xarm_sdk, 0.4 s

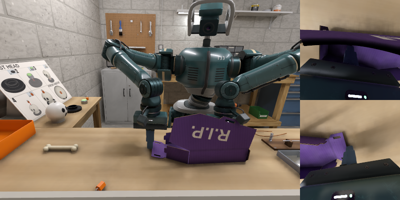R 474 -222 20, 1 0 -100, 11 -99 0, 0. L 446 26 15, 18 2 -98, 11 -99 -1, 0. Base. Camera 938 -144 341, -94 -16 -31, -18 98 2
right.set_servo_cartesian([474.0, -222.0, 19.8, 179.9, -0.4, 6.5])
right.set_gripper_position(0)
left.set_servo_cartesian([446.0, 25.6, 15.1, -179.7, -10.2, 6.2])
left.set_gripper_position(0)
base.move(0.0, 0.0, 0.0)

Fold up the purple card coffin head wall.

right.set_servo_cartesian([472.0, -201.2, 42.6, 180.5, -0.3, 6.7])
left.set_servo_cartesian([446.0, 25.6, 6.2, -179.9, -10.0, 6.2])
left.set_gripper_position(1)
